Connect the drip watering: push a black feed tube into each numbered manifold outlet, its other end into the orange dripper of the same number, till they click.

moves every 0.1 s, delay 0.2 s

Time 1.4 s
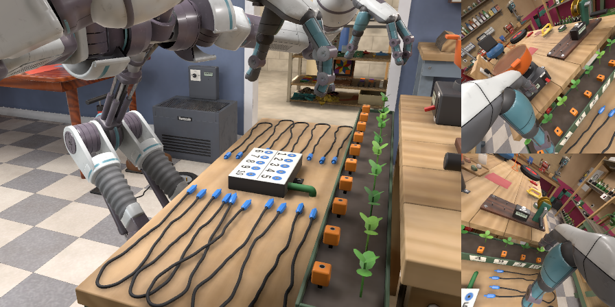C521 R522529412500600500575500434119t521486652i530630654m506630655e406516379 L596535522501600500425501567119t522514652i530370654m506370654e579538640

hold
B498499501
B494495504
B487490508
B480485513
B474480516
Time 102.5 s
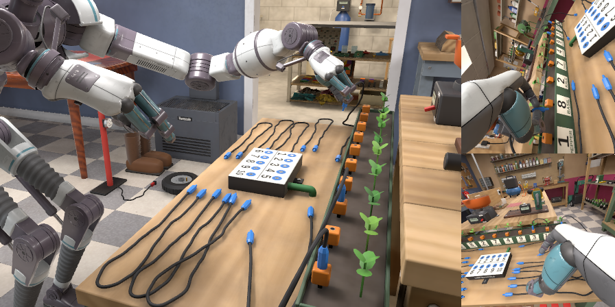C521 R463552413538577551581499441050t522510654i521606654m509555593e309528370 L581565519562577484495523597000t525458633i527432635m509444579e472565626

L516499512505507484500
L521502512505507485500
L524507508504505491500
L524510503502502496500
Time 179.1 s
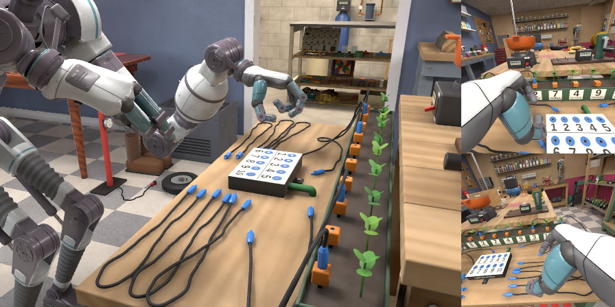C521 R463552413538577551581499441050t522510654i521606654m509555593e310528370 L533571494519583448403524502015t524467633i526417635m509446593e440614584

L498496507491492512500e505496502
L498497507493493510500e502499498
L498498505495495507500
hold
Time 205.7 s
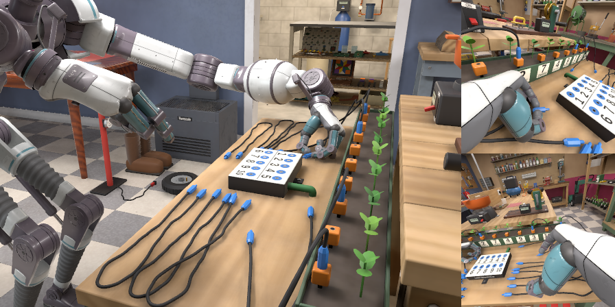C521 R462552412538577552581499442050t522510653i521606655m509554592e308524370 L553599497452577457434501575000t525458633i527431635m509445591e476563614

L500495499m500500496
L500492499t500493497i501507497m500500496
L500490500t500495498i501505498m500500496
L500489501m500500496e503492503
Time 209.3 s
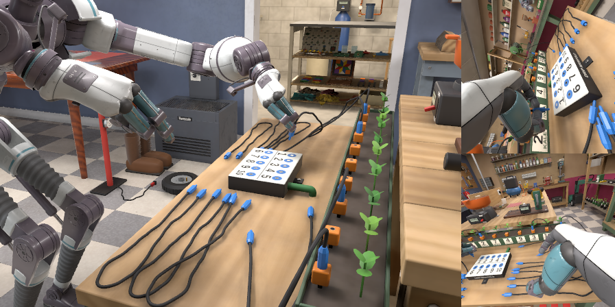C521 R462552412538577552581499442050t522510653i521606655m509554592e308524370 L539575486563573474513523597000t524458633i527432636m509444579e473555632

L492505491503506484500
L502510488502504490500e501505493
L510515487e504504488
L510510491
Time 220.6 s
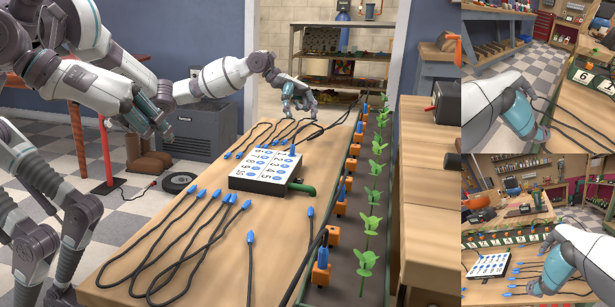C521 R462552412538577552581499442050t522510653i521606655m509554592e308524370 L562596594512576436405490471050t522490654i521394655m509446593e428595655

L499484499502500495500
L496475493502500494500
L495471490502500494500
L497480493502500496500
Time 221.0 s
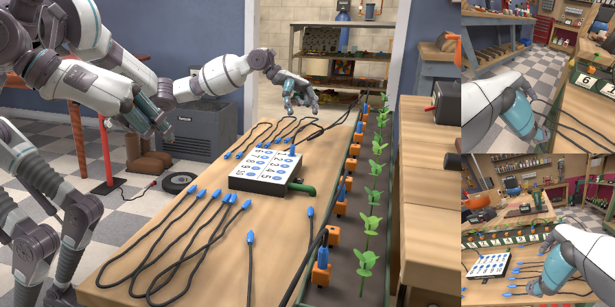C521 R462552412538577552581499442050t522510653i521606655m509554592e308524370 L563592597515577438405494471050t521490654i521394655m509446593e428594657

hold
hold
hold
L496491490i500502500
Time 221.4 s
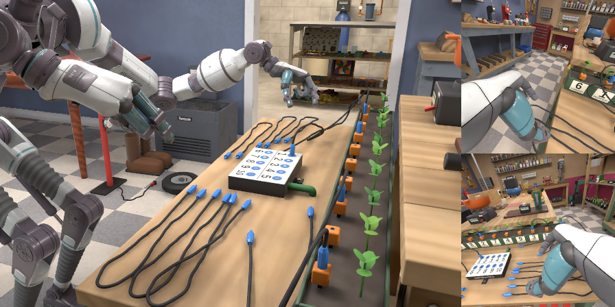C521 R462552412538577552581499442050t522510653i521606655m509554592e308524370 L562585595519577439404500470050t521490654i521394655m509446593e428593657

L492482479t500497499i500505495
L488485466500504499500t500493492i501508489
L484493456500508500500t502490484i502509484
L482500451499511500500t503490482i503508486
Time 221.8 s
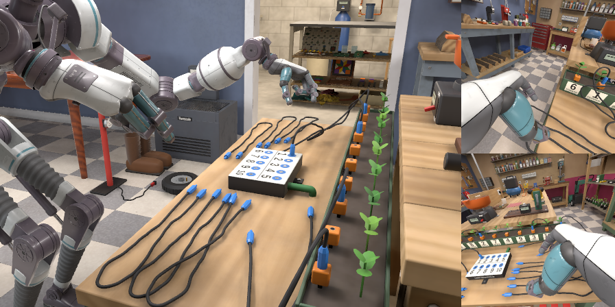C521 R462552412538577552581499442050t522510653i521606655m509554592e308524370 L560581589519577439404500471045t522488653i521399651m509446593e430593656

L482502450499514500500t502493488i502508492
L483503450500516500500t500493494i501509497
L483502450500517500500t500496498i501503499
L483502451499518500500t500495500i501504500
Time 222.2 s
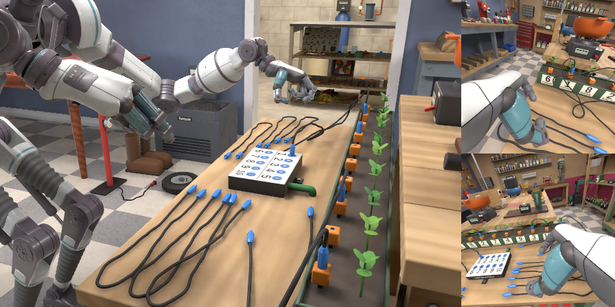C521 R462552412538577552581499442050t522510653i521606655m509554592e308524370 L552581568508577436401500488027t524475634i525411635m509446593e433595652

L483502451499519500500t500503502i500501500
L483502451499519500500t500498499i501507499m500500498
L483503451499519500500t500498499i500501500m500499500
L483502450499519500500t500495499m500500501
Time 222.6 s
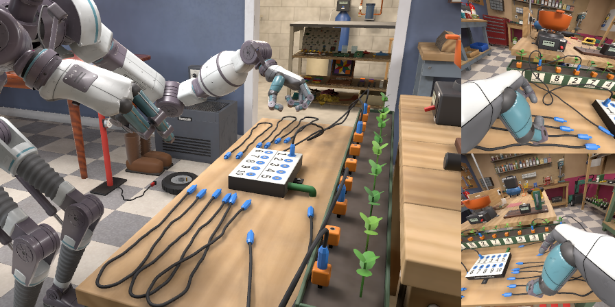C521 R462552412538577552581499442050t522510653i521606655m509554592e308524370 L544582546491577437401501515022t524473634i526415635m509446593e438595645

L483502450499518500500t500495499i500503499m500500499
L483502450499517500500t500499500i500499500m500500501
L483503450499516500500t500499500i500501500m500500501
L483508451499514500500i500498501m500500501
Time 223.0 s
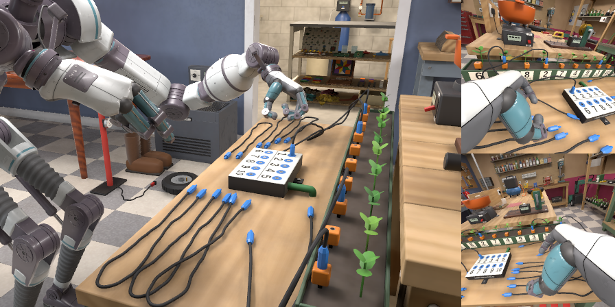C521 R462552412538577552581499442050t522510653i521606655m509554592e308524370 L535583525474577441409501541014t524467633i526419634m509446592e446596634

L484514454500511500500
L489521468500507500500
L494523482499504500500
L497516494
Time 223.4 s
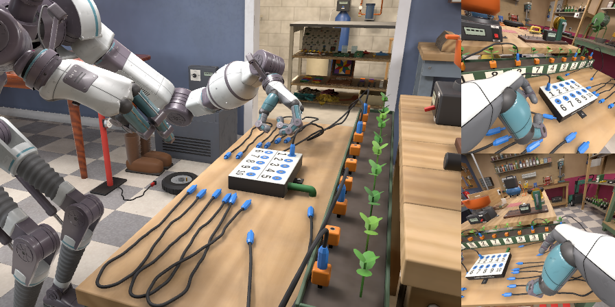C521 R462552412538577552581499442050t522510653i521606655m509554592e308524370 L528587505464577447418501558015t524467633i526417635m509446593e451597621

hold
hold
L500500500
L500501499
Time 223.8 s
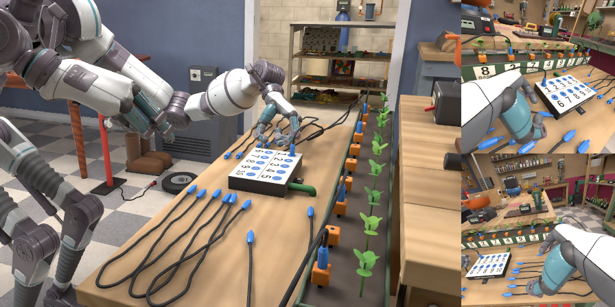C521 R462552412538577552581499442050t522510653i521606655m509554592e308524370 L527592502463576447420502559015t524467633i526417635m509446593e450600618

L496506493501500500500
L493511487
L494513489501500500500
L497512495
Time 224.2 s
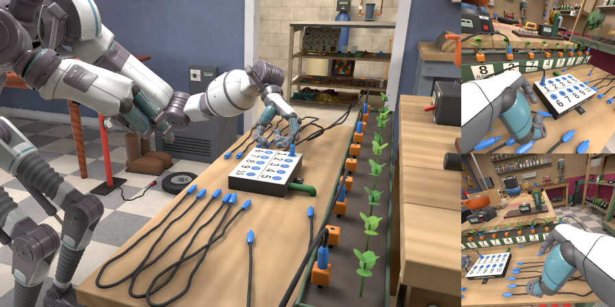C521 R462552412538577552581499442050t522510653i521606655m509554592e308524370 L526594500462577448420501560015t524467633i526417635m509446593e450600618

L499511499
L500509500
L500505500
hold
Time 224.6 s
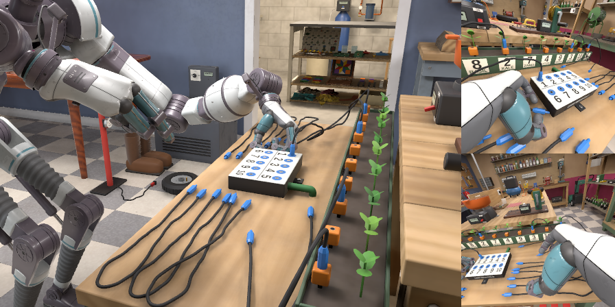C521 R462552412538577552581499442050t522510653i521606655m509554592e308524370 L524599498462577448420501559015t524467633i526417635m509446593e448602616

Lt499501501
hold
Lt499499501i500502500
Lt499496500i500505500
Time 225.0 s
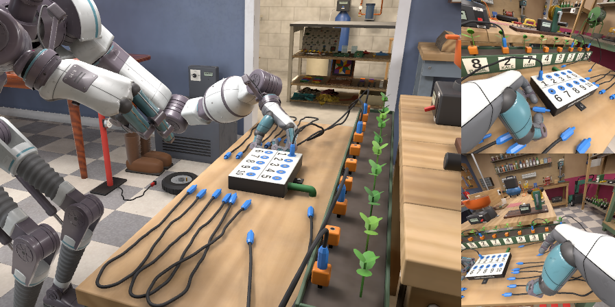C521 R462552412538577552581499442050t522510653i521606655m509554592e308524370 L524599498463577448420501559015t525467633i526417635m509446593e448602616

hold
Lt500496500i501505500
Li501505500
Li500505500
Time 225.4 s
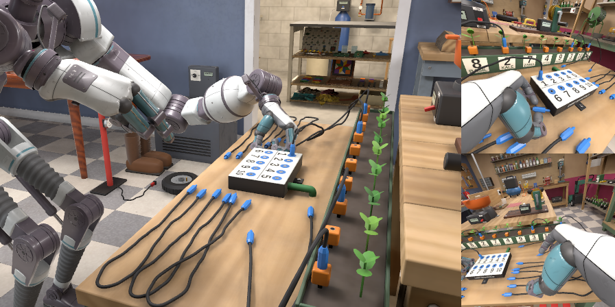C521 R462552412538577552581499442050t522510653i521606655m509554592e308524370 L524599498463577448420501559010t525464633i526421635m509446593e448602616

Lt499498500i500505500
Lt499497500i500505500
Lt499496500i501505500
Lt499496500i500502500
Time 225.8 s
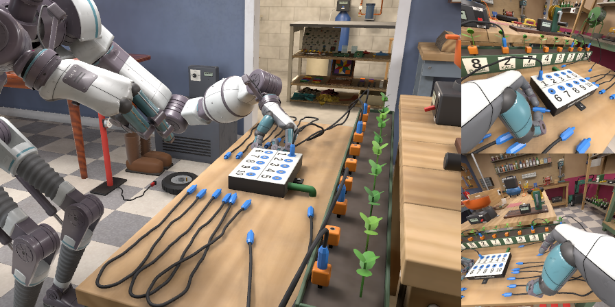C521 R462552412538577552581499442050t522510653i521606655m509554592e308524370 L524599498463577448420501559004t525461633i527428635m509446593e448603616

Lt499498500i500502499
Lt500494498i501507497m500500497
Lt500490495i502511494m500501496
Lt500488495i502511494m500500496
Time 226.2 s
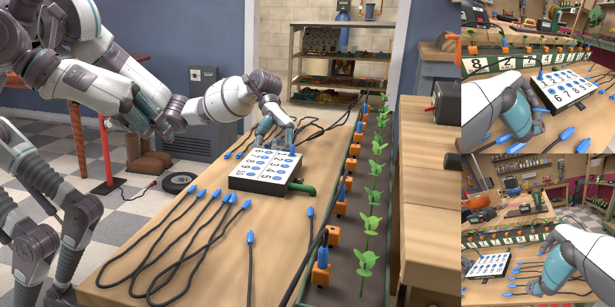C521 R462552412538577552581499442050t522510653i521606655m509554592e308524370 L524599498463577448420501559001t525459633i527430636m509446593e448602616

Li502510495m500500496
L500500499m500500496
L500497499m500500496
L500494499m500500496
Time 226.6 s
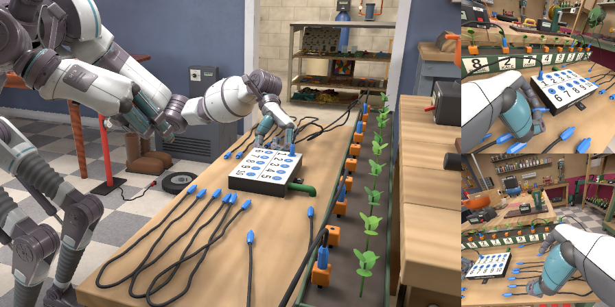C521 R462552412538577552581499442050t522510653i521606655m509554592e308524370 L524599498463577448420501559000t525459633i527432635m509446587e448603616

L500491500
L500489500t501492496i501507496m500500496
L500489500t501495498i501505498
L500489499m500499497
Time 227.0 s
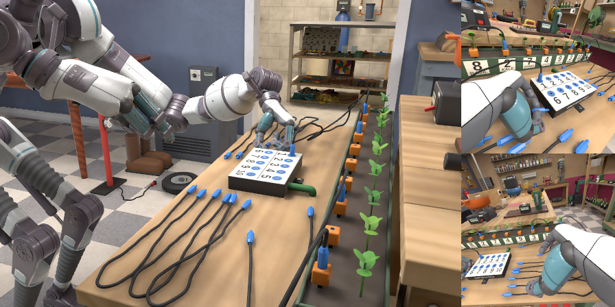C521 R462552412538577552581499442050t522510653i521606655m509554592e308524370 L524597498463577448420501559000t524458633i528432635m509446583e448602616

L500490499
L500493500t501494497i501505497m500499499
Lt501495497
hold
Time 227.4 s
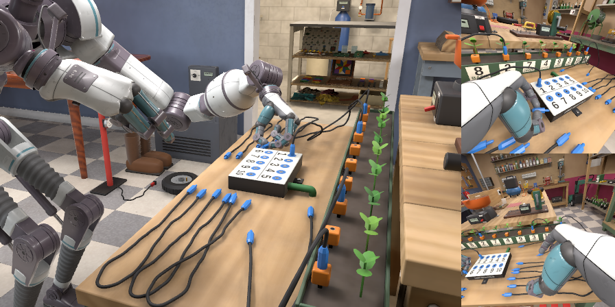C521 R462552412538577552581499442050t522510653i521606655m509554592e308524370 L525592498463577448420501559000t524459634i528432636m509445579e450600616

Lt501495498
L500499499
L500492499502501497500t501494497i501506497
L501484498504502493500t501493497
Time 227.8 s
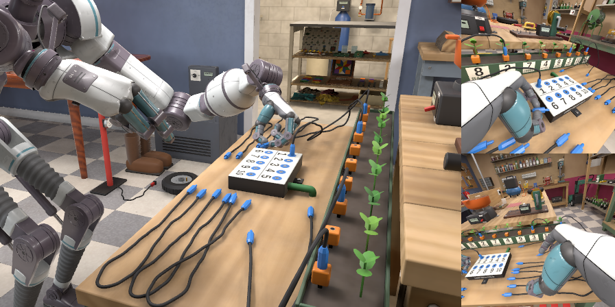C521 R462552412538577552581499442050t522510653i521606655m509554592e308524370 L525592498463577448420501559000t525459633i528432635m509445579e450600616

L501479496507504488500
L501480494508505485500
L502482492508504484500
L502485491509504484500
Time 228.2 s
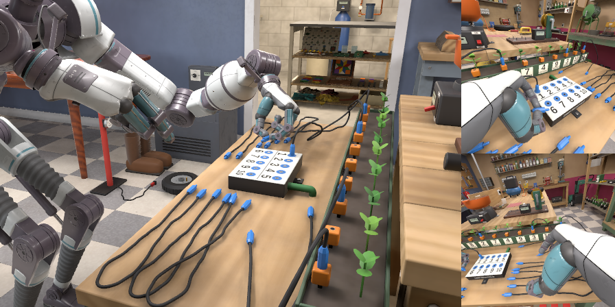C521 R462552412538577552581499442050t522510653i521606655m509554592e308524370 L525585497471585456423507563000t525459633i528432635m509445579e454596616

L501487490509504485500
L501487490508505485500
L500489489508505484500
L500491489508504484500
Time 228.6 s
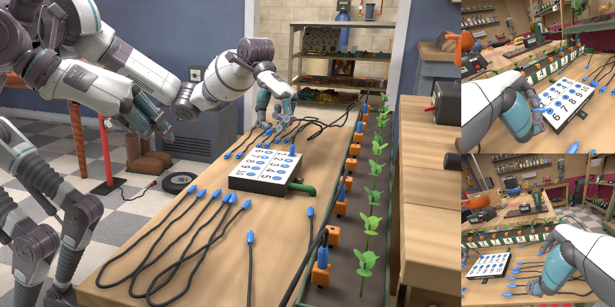C521 R462552412538577552581499442050t522510653i521606655m509554592e308524370 L527580494489594468429515569000t525459633i528432635m509445579e460590614

L500492488509504484500
L500493488509505484500
L500493488508505484500
L499495488508505485500
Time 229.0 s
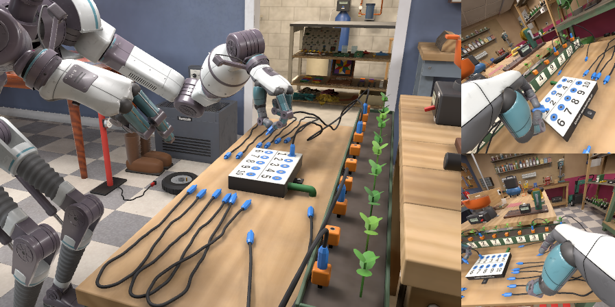C521 R462552412538577552581499442050t522510653i521606655m509554592e308524370 L528576489511597481439522576000t525459633i528432635m509445579e464586611

L499496488508504485500
L499497487508504484500
L498498487509505484500
L498498487509505484500
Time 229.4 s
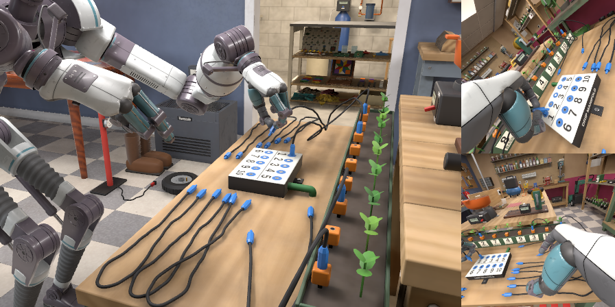C521 R462552412538577552581499442050t522510653i521606655m509554592e308524370 L528574485532594491449525583000t525459633i528432635m509445579e467583608

L498500487508505484500
L498501488508505484500
L498502488508504485500
L499503487508504485500
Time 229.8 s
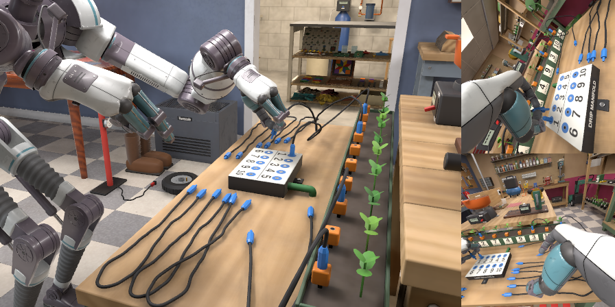C521 R462552412538577552581499442050t522510653i521606655m509554592e308524370 L529573479554584499462525589000t525458633i528432635m509445579e469581605

L499505487509505484500
L500507488509505484500
L503509490508505484500
L507512492507504486500e501499501
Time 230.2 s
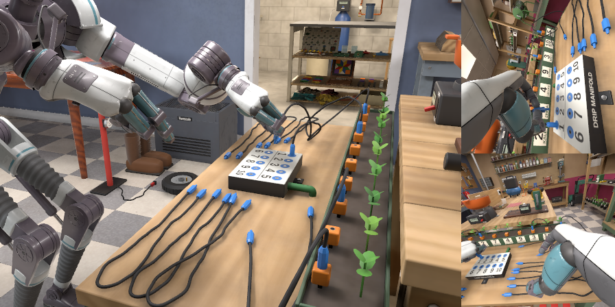C521 R462552412538577552581499442050t522510653i521606655m509554592e308524370 L529573474572569505473521594000t525458633i528432635m509445579e469581602

L514515496505503491500
L519515499502501496500
L515510500
hold
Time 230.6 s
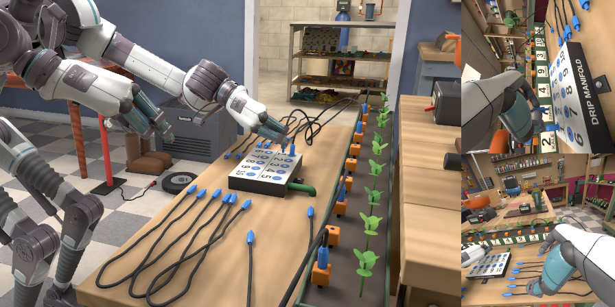C521 R462552412538577552581499442050t522510653i521606655m509554592e308524370 L534578472583555507481516597000t525458633i528432635m509445579e470581602

hold
hold
L498503500502502499500
L497506500504504498500
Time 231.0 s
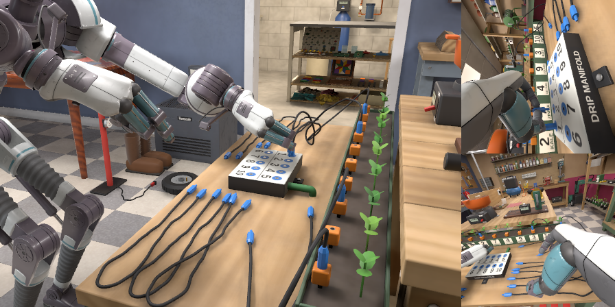C521 R462552412538577552581499442050t522510653i521606655m509554592e308524370 L536580471583555507481516597000t525458633i528432635m509445579e469581602

L498504500504503498500
L499501500
hold
hold
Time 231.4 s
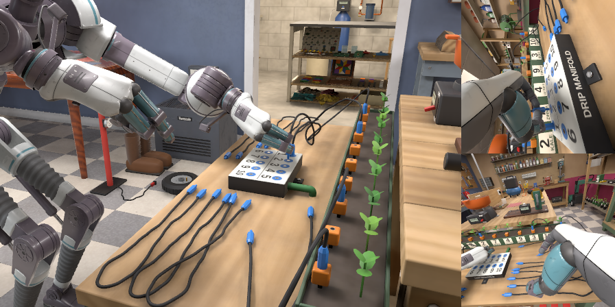C521 R462552412538577552581499442050t522510653i521606655m509554592e308524370 L535581471585553507485512598000t525458633i528432635m509445579e469580603

L501501500500499501500
L501503500
L501504499
L500504499
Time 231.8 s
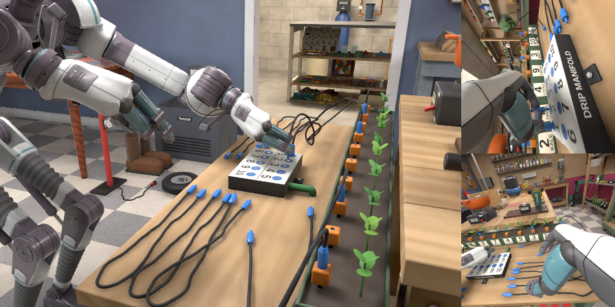C521 R462552412538577552581499442050t522510653i521606655m509554592e308524370 L536582471584554507484512598000t525458633i528432635m509445579e470580603

L500503500
L500503500
L500503500
Lt501493497i501507496
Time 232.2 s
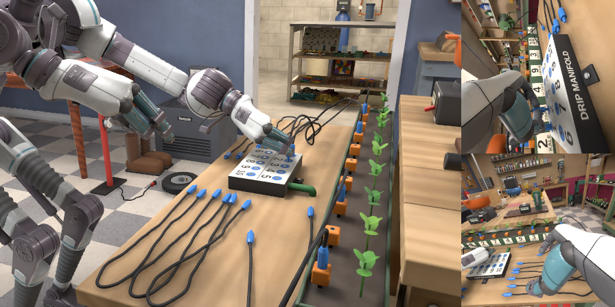C521 R462552412538577552581499442050t522510653i521606655m509554592e308524370 L536583471584554507484512598000t525458633i528432635m509445579e469581602

Lt501491497i501509495
Lt502490496i502510494
Lt502486494i503513492
Lt503480490i504518488
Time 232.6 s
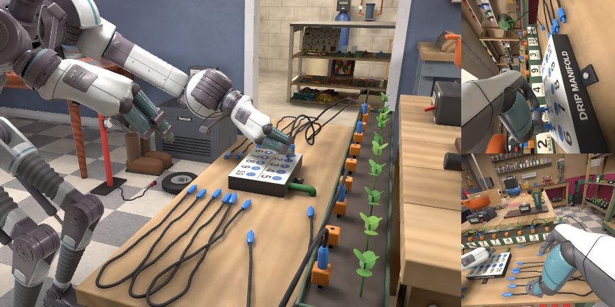C521 R462552412538577552581499442050t522510653i521606655m509554592e308524370 L536583471584554507484512598000t524458633i527432635m509445579e469581602

L501503500i504519487
L501504500499500500500t503478489i504520487
L500504500
L500506500498500501500
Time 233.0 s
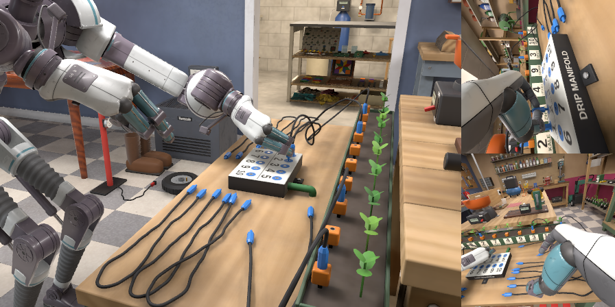C521 R462552412538577552581499442050t522510653i521606655m509554592e308524370 L536583471584554507484512598000t525458633i527432635m509445579e469581602

L501508500497500502500
hold
L500507500499500501500
hold
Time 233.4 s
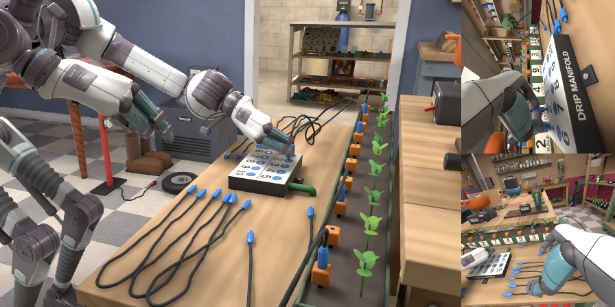C521 R462551412538577552581499442050t522510653i521606655m509554592e308524370 L536584471583555505484515597000t524457633i527432636m509445579e468582603

hold
hold
L500508499498500501500t506476487i506524483
L500510499497500502500t506472484i507527479
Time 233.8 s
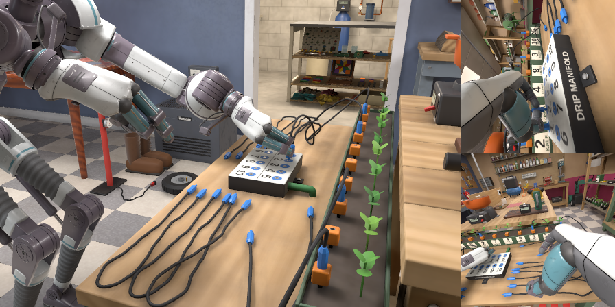C521 R462552412538577552581499442050t522510653i521606655m509554592e308524370 L536584471583555505484516597000t523457633i527431636m509445579e468583604

L501512499496501502500t507471483i507528478
L501512499496501502500
L500514499496500502500t506471482i507528479
L500516499496500502500
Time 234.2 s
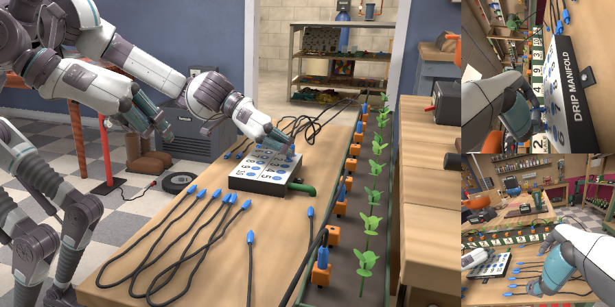C521 R462551412538577552581499442050t522510653i521606655m509554592e308524370 L536585472582557502484520597000t523457633i527432636m509445579e467584605

L500517498496501502500
L501516498496501502500
L501516498497500502500
hold
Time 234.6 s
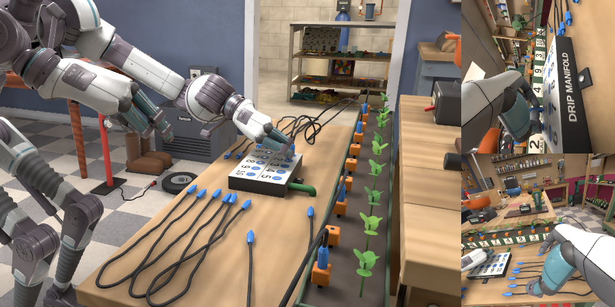C521 R462551412538577552581499442050t522510653i521606655m509554592e308524370 L536586472581558498484526595000t520456632i527431637m509445579e465586607

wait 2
L500515496
L500515495500500501500
L500515494
L500516494499500501500
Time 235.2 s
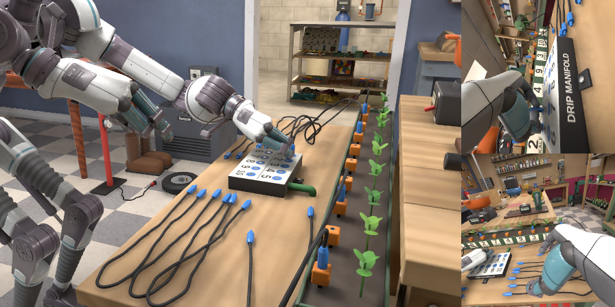C521 R462551412538577552581499442050t522510653i521606655m509554592e308524370 L536586472581559497484528595000t519456632i527431637m509445579e464587607

hold
L500515495
hold
hold
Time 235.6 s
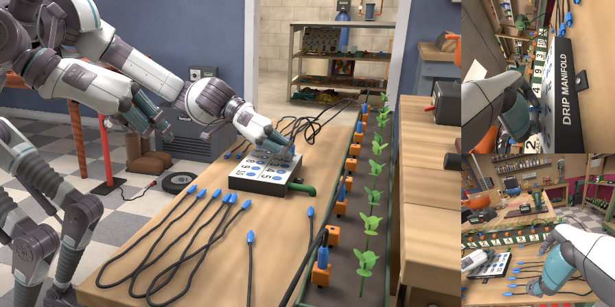C521 R462551412538577552581499442050t522510653i521606655m509554592e308524370 L535588471580560496483528594000t518456633i527431637m509445579e464588607

Rt500498500i500502500 L499506499t505485492i503516490
Rt500494500i500506500 L499501501t500499500i500501500
Rt500491500i500509500 L498500502t499501500i499500500
Rt500489500i500510500 L498499502t500501500i499499500
Rt500491500i500508500 L498497502t500502500i499499500
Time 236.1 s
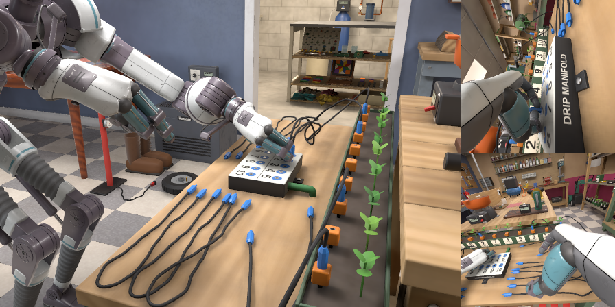C521 R462552412538577552581499441053t522508653i521609655m509554592e308524370 L535588471580560496483528594000t518456633i529431637m509445579e464588607

R502499501 L496495501i500500499e502496502
R510495502 L492493501t500505500i499496499m500500501
R521493504 L489490501t503507500i499491497m500501506
R534503506500499500500 L485483505t505509500i499488496m500500507
